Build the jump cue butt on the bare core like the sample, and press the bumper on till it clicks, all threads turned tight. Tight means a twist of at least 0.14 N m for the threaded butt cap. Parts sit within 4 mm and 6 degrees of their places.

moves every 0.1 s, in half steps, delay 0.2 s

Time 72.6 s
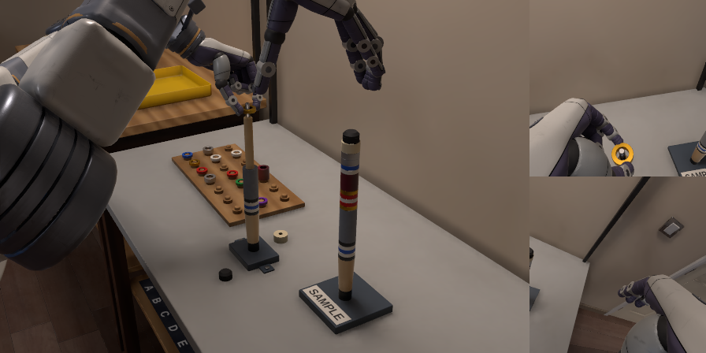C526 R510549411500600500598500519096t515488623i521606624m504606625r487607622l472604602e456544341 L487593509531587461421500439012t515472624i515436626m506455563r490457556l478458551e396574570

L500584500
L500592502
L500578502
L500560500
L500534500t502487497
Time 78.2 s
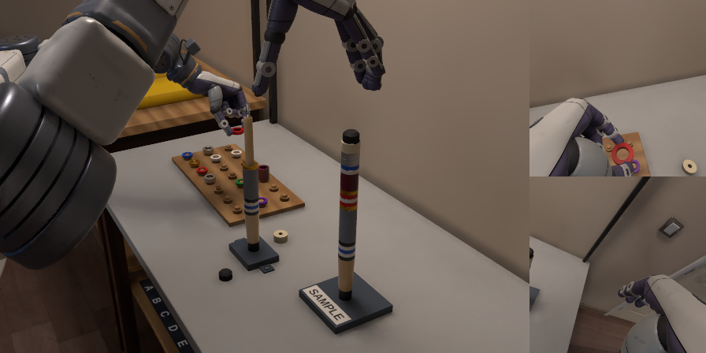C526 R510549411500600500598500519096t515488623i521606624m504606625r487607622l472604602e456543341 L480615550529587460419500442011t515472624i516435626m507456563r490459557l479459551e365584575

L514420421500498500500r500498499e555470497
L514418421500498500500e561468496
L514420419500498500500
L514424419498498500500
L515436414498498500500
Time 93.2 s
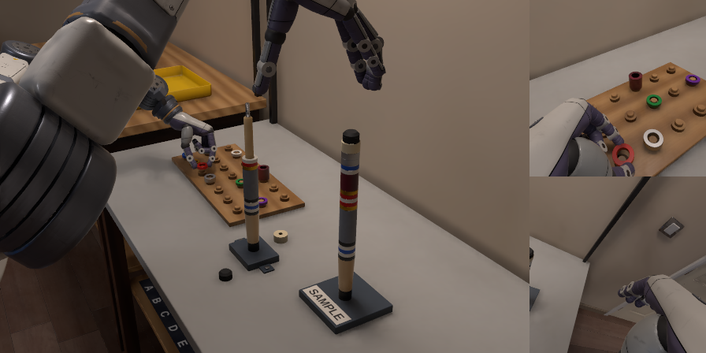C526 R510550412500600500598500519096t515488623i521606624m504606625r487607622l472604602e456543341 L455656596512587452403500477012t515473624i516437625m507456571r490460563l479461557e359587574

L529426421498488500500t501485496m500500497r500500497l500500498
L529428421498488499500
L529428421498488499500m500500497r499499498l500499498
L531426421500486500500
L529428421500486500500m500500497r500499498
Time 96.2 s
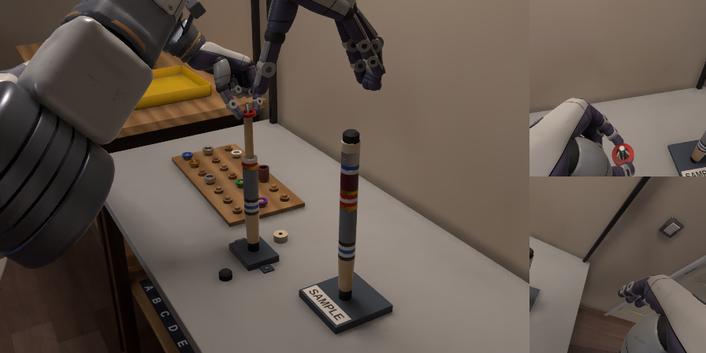C526 R510550411500600500598500519096t515488623i521606624m504606625r487607622l472604602e455543341 L487596509531586460421500439012t516473624i515436626m507455562r490458556l478458551e398583570

L502584500
L500570502
L500540500
hold
hold
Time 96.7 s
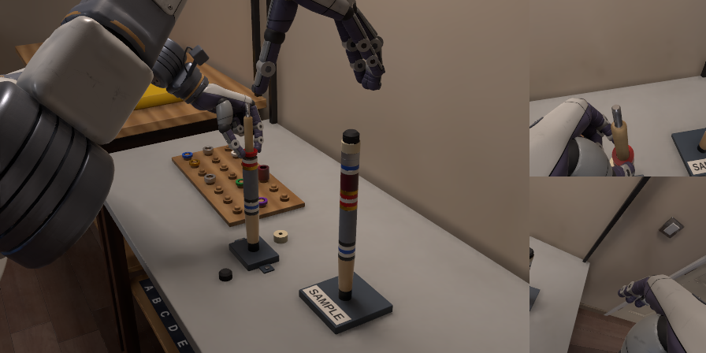C526 R510549411500600500598500519096t515488623i521606624m504606625r487607622l472604602e455543341 L487614509531586460421500439012t516473624i515436625m507455562r490458556l478458551e395590571

Lt499486496
L500502502t500493498i501507498
L497502505t500501500i500499500
L491502514t500502500i500497500
L482500527t500504500i500495500
L466498547500504500500t500509500i500489500m500501503r500501502l500501502
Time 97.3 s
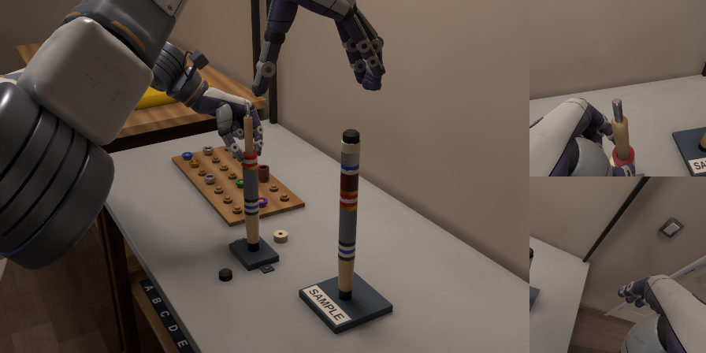C526 R510550411500600500598500519096t515488623i521606624m504606625r487607622l472604602e455543341 L487614510531586460421500439015t516475624i515435626m507455562r490458556l478458551e393589572

L456502566500508500500t500507500i500491500m500501506r500501503l500501503
L456516584500510500500t499504500m499500507r500502508l501503504
L460530594500510500500m500500506l501501505
L464540599500510500500m500500506r500500504
L466542598500510500500r500500502l500500503
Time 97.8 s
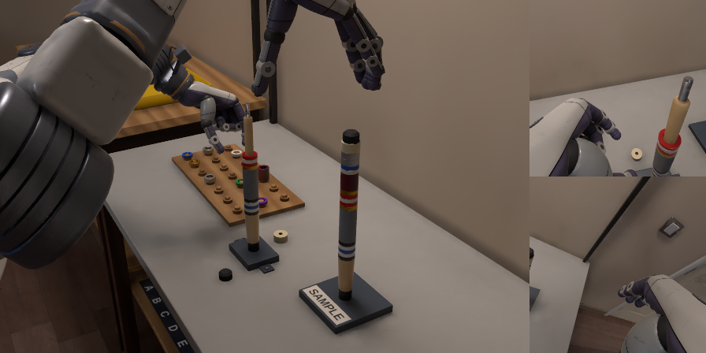C526 R509549411500600500598500519096t515488623i521606624m504606625r487607622l472604602e455543341 L477617528528587458417500444027t515482624i515425626m506456570r490460562l478461555e370587575

L466542598500510500500r500500502
L465542597500510500500l500500502
L467542596502508500500r500500502
L468544598502508500500l501500501
L467544596500510500500m500500501e474498496
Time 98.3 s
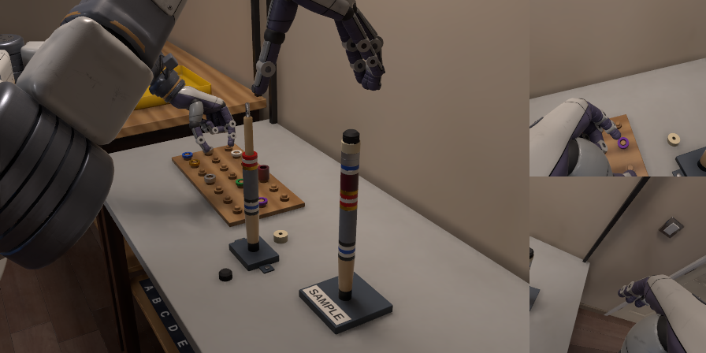C526 R510549411500600500598500519096t515488623i521606624m504606625r487607622l472604602e455543341 L468628554524587456413500451027t515482624i515425626m507456574r490460565l478461559e352583573

L464544599500510500500e483504496
L467540596502510500500
L466542598502510500500
L465542597500512500500
L467542596500512500500
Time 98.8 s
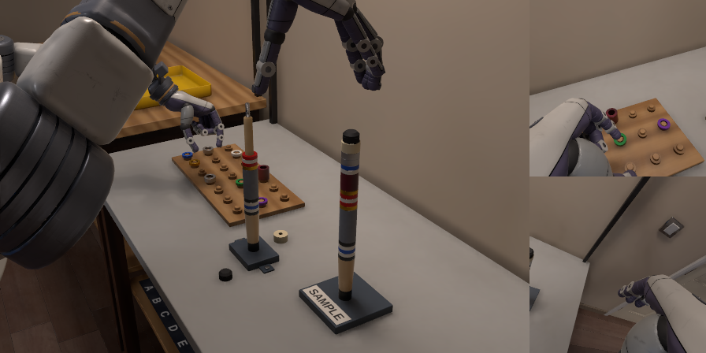C526 R510549411500600500598500519096t515488623i521606624m504606625r487607622l472604602e455543341 L459639579521587454409500459027t515482624i515425626m507456574r490460566l479461559e348583572

L467544596502510500500
L469544594502510500500
L471554585500510500500
L476562571500508500500
L484564545
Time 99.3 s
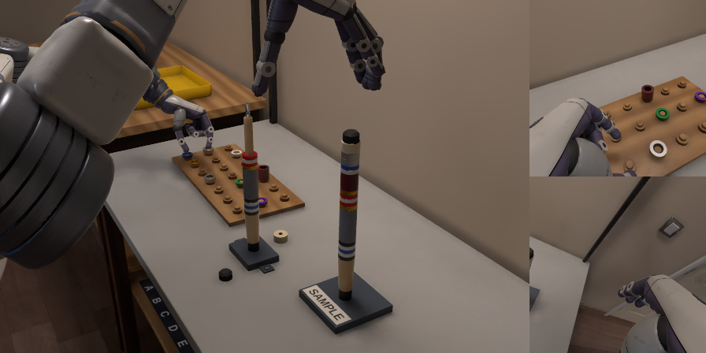C526 R509549411500600500598500519096t515488623i521606624m504606625r487607622l472604602e455543341 L450651604517586452405500468027t515482624i515425626m507456574r490460566l479461559e357586574

L491558523
L497534507502500501500
hold
L500500500
hold
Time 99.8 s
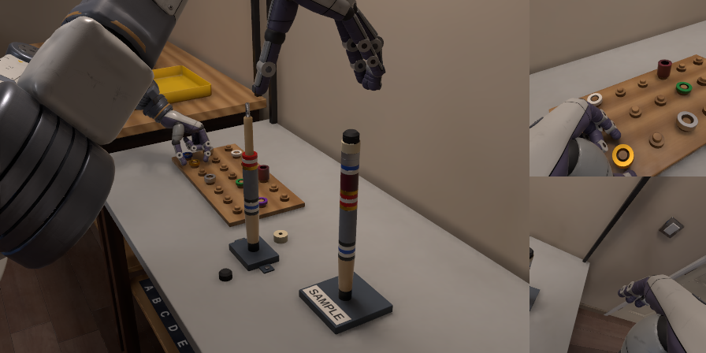C526 R510549411500600500598500519096t515488623i521606624m504606625r487607622l472604602e455543341 L448662610515587452405500469027t515482624i515425626m507456574r490460566l479461559e364590574

hold
L500502500t500488500i500512500
L500504500
Lt500488500i500513500
L500502500t500492500i500504500
Lt500496498i501506498m500500499r500500499
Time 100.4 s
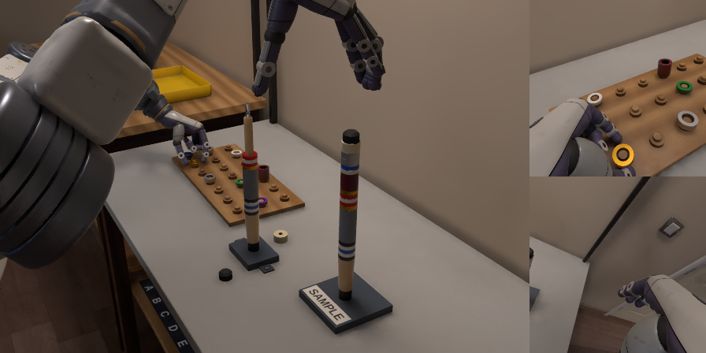C526 R510549411500600500598500519096t515488623i521606624m504606625r487607622l472604602e455543341 L448663610515587453405500469013t515473625i515433626m507456574r490460566l479461559e364590574

L500498498t501491497i502512496m500500497r500500497l500500498
L503476493t501487495i503516494
L507448486i502514496m500500497r500500497l501500497
L515432459500496498500t501484496i502514496m500500497r500500497
L525430432500492500500m500500497l501499498
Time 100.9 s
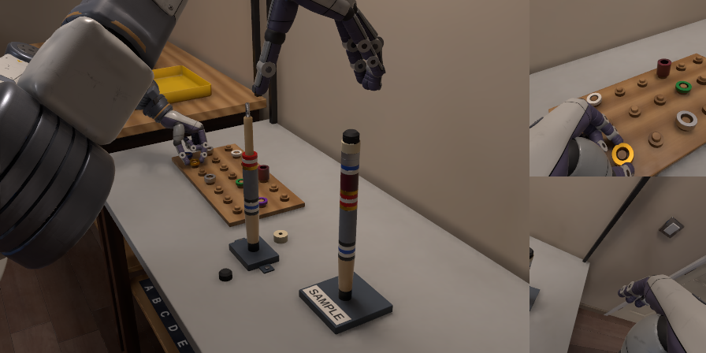C526 R510550412500600500598500519096t515488623i521606624m504606625r487607622l472604602e455543341 L448660609515587453405500469012t515473624i516436625m507456572r490460564l478461558e361588574

L530430419500490500500m500500497r500500497l501499498
L532432418500490500500
L532434418498492499500t501485496m500500497r500499497l500500498
L534434416498492499500
L532434417498490500500m500500497r500499497l500500498
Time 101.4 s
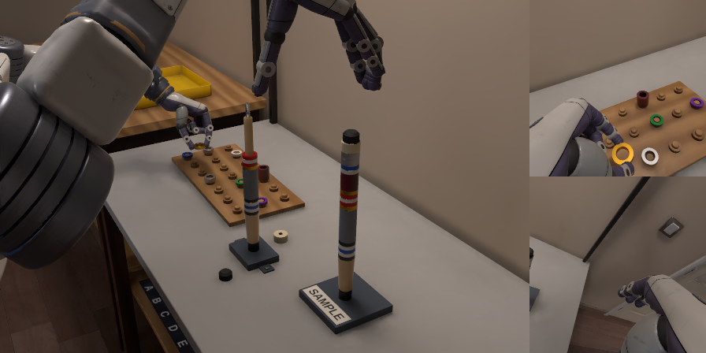C526 R510549411500600500598500519096t515488623i521606624m504606625r487607622l472604602e455543341 L455642591519587454407500462012t515472624i515435625m507456568r490460560l479460554e350583572

L532434417498490500500e492500500
L530436419500492500500m500500497r500499498l500499498e502506501
L532434418500492500500
L532434418498490500500
L532434418498490500500m500499499r499499499l500499499
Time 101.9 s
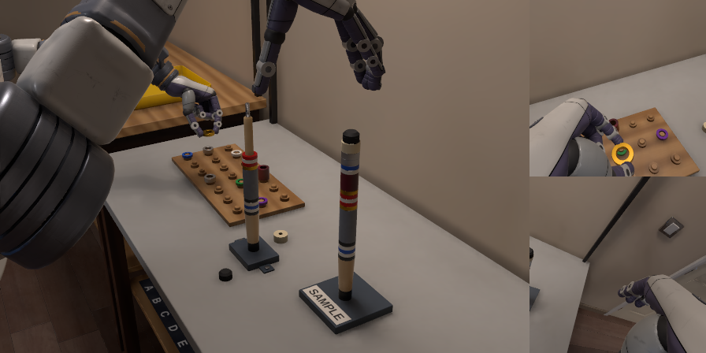C526 R510549411500600500598500519096t515488623i521606624m504606625r487607622l472604602e455543341 L463624569522587456410500455012t515472624i515435625m507456564r490458557l478459552e349583572

L534434418498492500500
L534434416498492500500
L532436418500492500500
L532434417500490500500
L532434418500490500500
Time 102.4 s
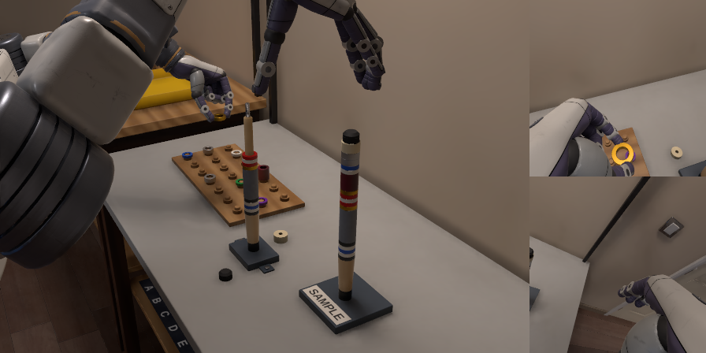C526 R510549411500600500598500519096t515488623i521606624m504606625r487607622l472604602e455543341 L472607548526587457414500448012t515472624i515435625m507455562r489458556l478458550e361584574

L532434418498492500500
L532436418498492500500
L534438416500492500500e604478486
L533450414500494500500
L532462417500496500500
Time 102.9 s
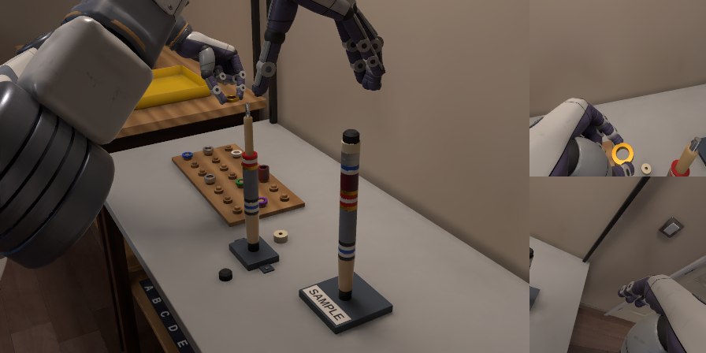C526 R510549411500600500598500519096t515488623i521606624m504606625r487607622l472604602e455543341 L480590526529586459419500441012t515472624i515435625m507455562r489458556l478458550e385583574

L526492434
L518514453500498500500
L509518477
L503506493
hold
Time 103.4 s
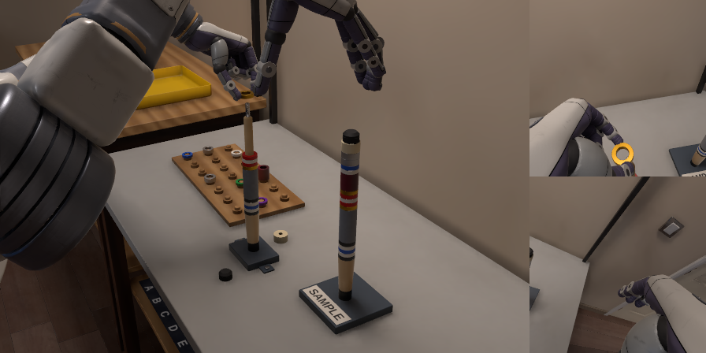C526 R510549411500600500598500519096t515488623i521606624m504606625r487607622l472604602e455543341 L487586509531587461421500439012t515472624i515435625m507455562r489458556l478458550e401580569

hold
hold
L500520500
L500540500
L500548500
L500550502
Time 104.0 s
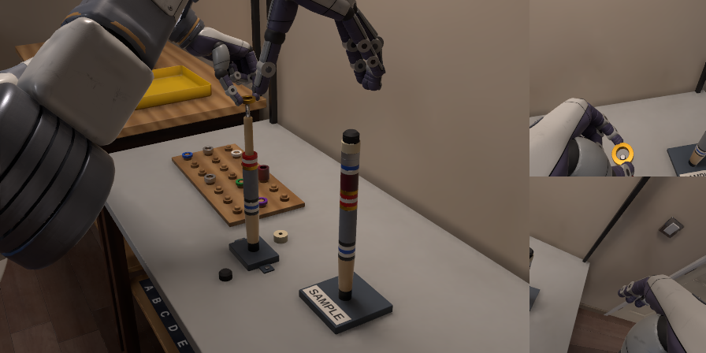C526 R510550411500600500598500519096t515488623i521606624m504606625r487607622l472604602e455543341 L487589509531587461421500439012t515472624i515435625m507455562r489458556l478458550e401581569

L500564500
L500578500
L500578500
L500564502
L500538500
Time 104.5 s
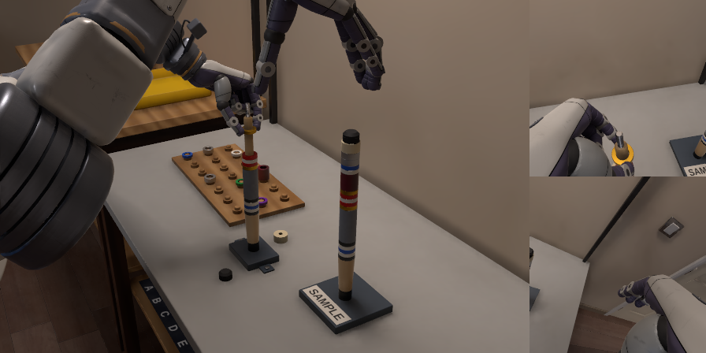C526 R510549411500600500598500519096t515488623i521606624m504606625r487607622l472604602e455543341 L487605509531587460421500439012t515472624i515436625m507455562r489458556l478458550e397588571

hold
hold
hold
L500500502t500493498i501507498
L497500505t500499500i500501500
L489500515t500502500i500498500e477490507
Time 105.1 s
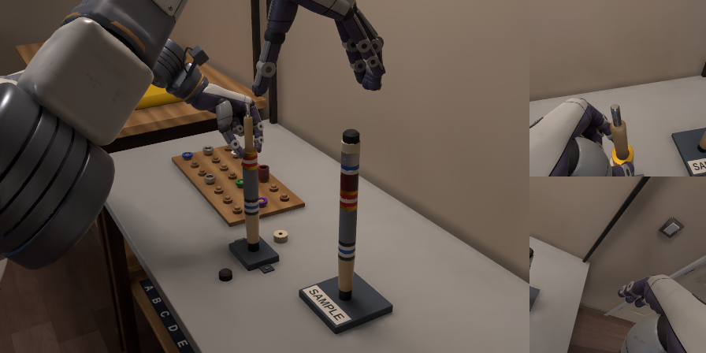C526 R510549411500600500598500519096t515488623i521606624m504606625r487607622l472604602e455543341 L487612509531587460421500439012t515472624i515436625m507455562r489458556l478458550e396590571

L482500527t500504500i500496500
L471500550t500509500i500490500m500501503r500501502l500501501
L467508569t500508500m500502507r500502506l501502505
L483524586t500505500i500494500m499501509r500501505l500501504
L503540598t500501500m499501507r500501503l501502506
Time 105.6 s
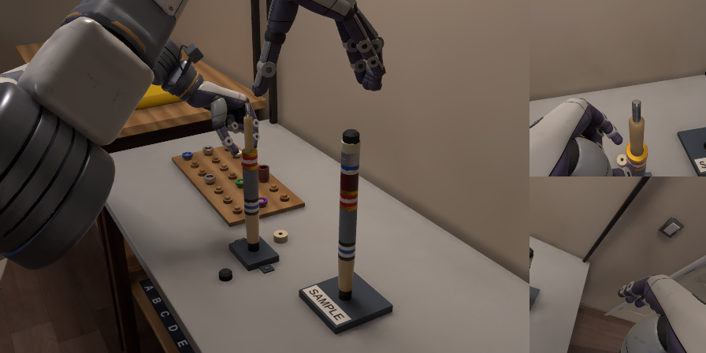C526 R510550411500600500598500519096t515488623i521606624m504606625r487607622l472604602e455543341 L483612517531587461421500438022t515479625i515428626m507456564r490458557l478459551e383588574

L515550599m499499505r500500502
L519554600l501501504
L519554596r500500502
L519552598m500500501r500500502
L519552596r500500502
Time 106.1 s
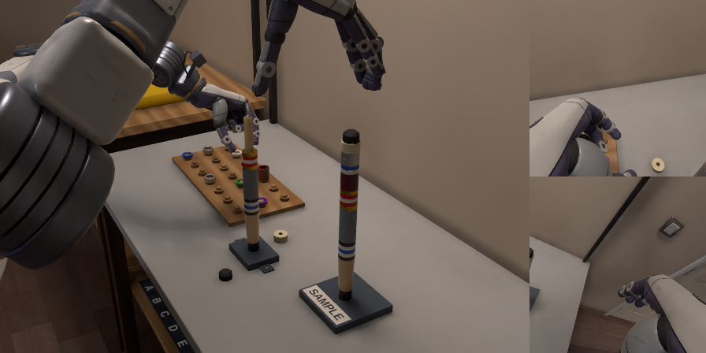C526 R510550411500600500598500519096t515488623i521606624m504606625r487607622l472604602e455543341 L484624542530587460421500439026t515482625i515425625m506456573r490459562l479461558e371589575

L518554601r500500502
L517552599r500500502
L519552596
L518556594
L517560590e533512499
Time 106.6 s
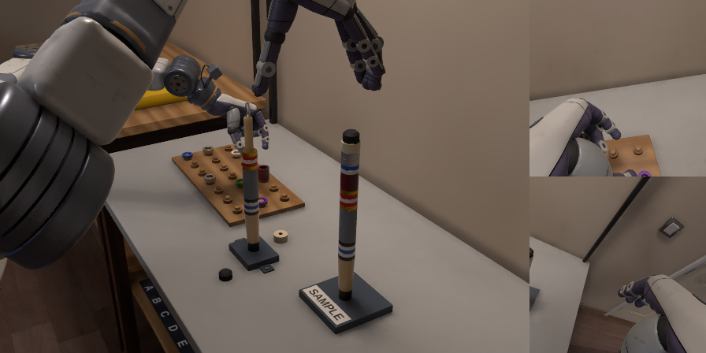C526 R510549411500600500598500519096t515488623i521606624m504606625r487607622l472604602e455543341 L489637568530586460421499439026t515482625i515425625m506457574r490460565l479461559e372591575

L513568571
L511568545
L503566520
L501550506
L500528500
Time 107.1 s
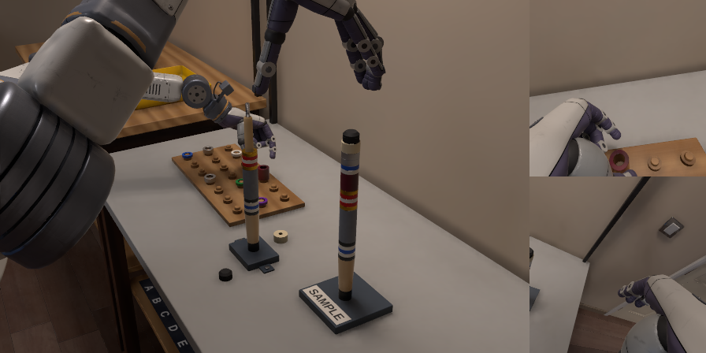C526 R510549411500600500598500519096t515488623i521606624m504606625r487607622l472604602e455543341 L493654586530586460421500439026t515482625i515425625m506457574r490459566l479461559e379596574

hold
hold
hold
L498502500t500488500i500512500
L499504502
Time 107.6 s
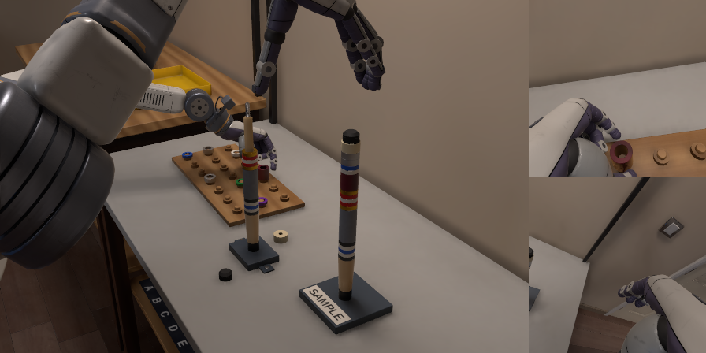C526 R510549411500600500598500519096t515488623i521606624m504606625r487607622l472604602e455543341 L493659586531587460421500439026t515482625i515425625m506457574r490459566l479461559e380597574

Lt500488500i501513500
Li500505500
Lt500495498i501506498r500500499
L500496498t501490497i502512496m500500497r500500497l500500498
L501474494t501487496i502515495l501500497
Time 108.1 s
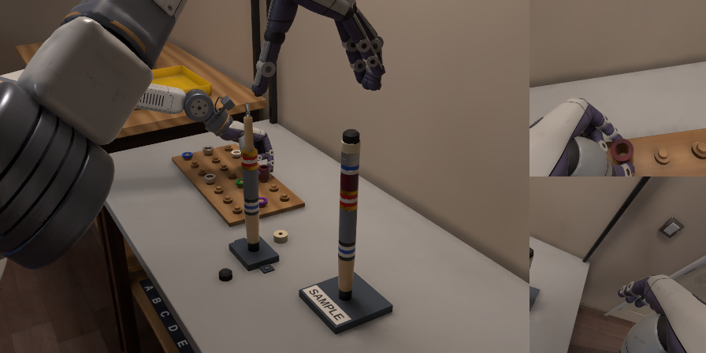C526 R510549411500600500598500519096t515488623i521606624m504606625r487607622l472604602e455543341 L492660586531587460421500439012t515472625i515434626m506457574r490459566l479461559e380597574

L499446488i502513496m500500497r500500497
L498424466t502484496i502515496m500500497r500500497l501499497
L496418441m500500497
L495416427m500500497r500500497l500500498
L495418425m500500497r500499497l500500498
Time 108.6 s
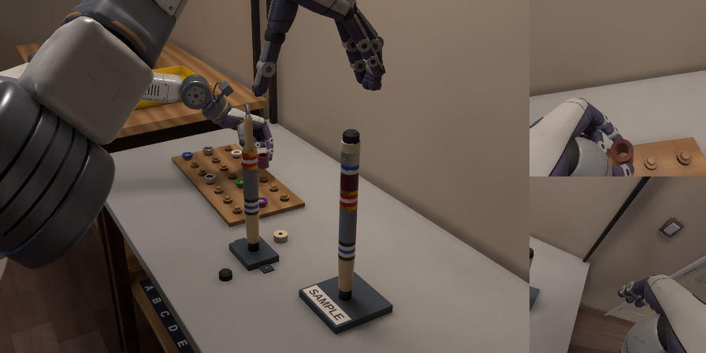C526 R510549411500600500598500519096t515488623i521606624m504606625r487607622l472604602e455543341 L492646579531587461421500438011t515472625i516435626m506456569r490460561l479460555e376593574

L495418425
L495420425m500500497r500499497l500499498
L495418425
L497418427m500500497r500499498l500499498
L497418425
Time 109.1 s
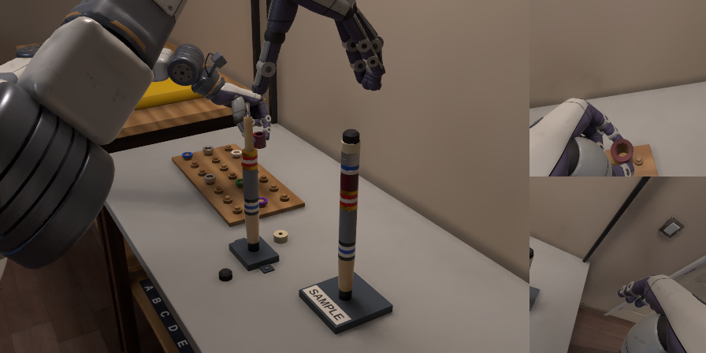C526 R510549411500600500598500519096t515488623i521606624m504606625r487607622l472604602e455543341 L491624559531587461421500438011t515472625i516435626m506456565r490459557l478460552e374589575

L497420425
L495418425i501515495m500499499r500499499l500499500e533484499
L495418425e537482500
L495418425e543478492
L497420425
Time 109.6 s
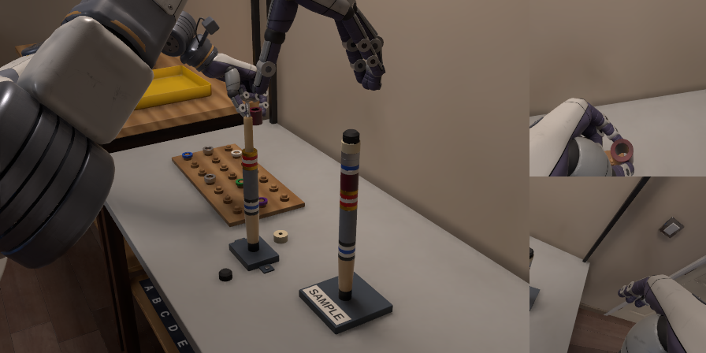C526 R510549411500600500598500519096t515488623i521606624m504606625r487607622l472604602e455543341 L489603540531587461421500438012t515472625i515435626m506455562r490457556l478458551e381586574

L497420427
L497422425
L495432419
L495452417
L496484431
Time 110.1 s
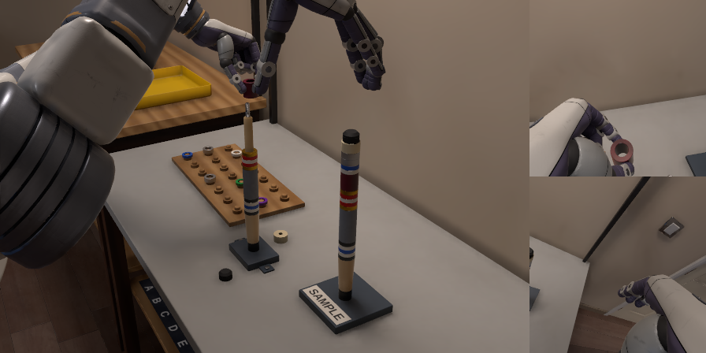C526 R510549411500600500598500519096t515488623i521606624m504606625r487607622l472604602e455543341 L488583520531587461421500438012t515472625i515435625m506455562r490457556l478458551e396579571

L496510449
L498518474
hold
hold
hold
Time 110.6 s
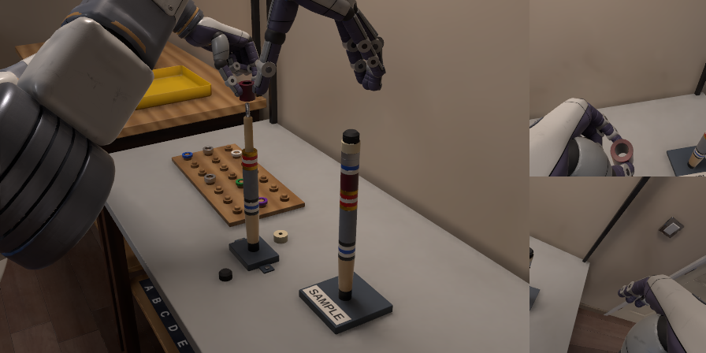C526 R510549411500600500598500519096t515488623i521606624m504606625r487607622l472604602e455543341 L487582509531587461421500438012t515472625i515435625m506455562r490457556l478458551e403578568

L500520500
L500540502e487510505
L500550502e483516508
L500548502e483516508
L500560500
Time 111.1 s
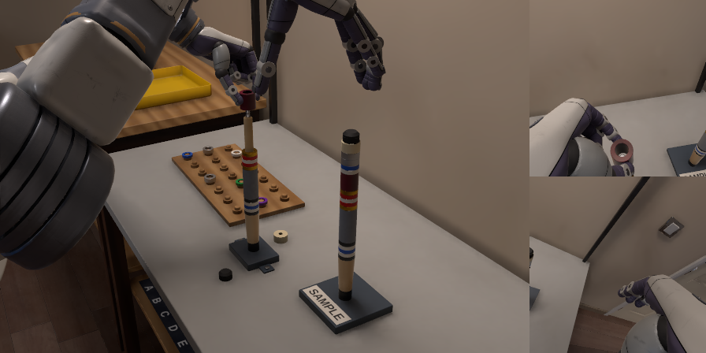C526 R510549411500600500598500519096t515488623i521606624m504606625r487607622l472604602e455543341 L487589509531587460421500439012t515472625i515435625m506455562r490457556l478458551e400580569

L500572500
L500572500
L500562500
L500538500
hold
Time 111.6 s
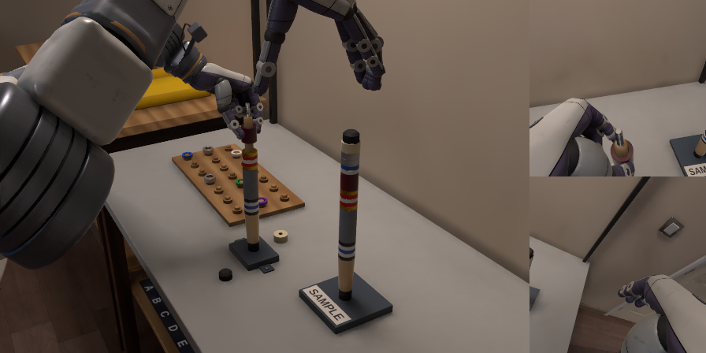C526 R510549411500600500598500519096t515488623i521606624m504606625r487607622l472604602e455543341 L487606509531587460421500439012t515472625i515436625m506455562r490457556l478458551e397586571

hold
hold
L500500502t501492498i501507498
L497500505t501500500i500501500
L491500514t500502500i500498500
L482500527t499504500i500496500
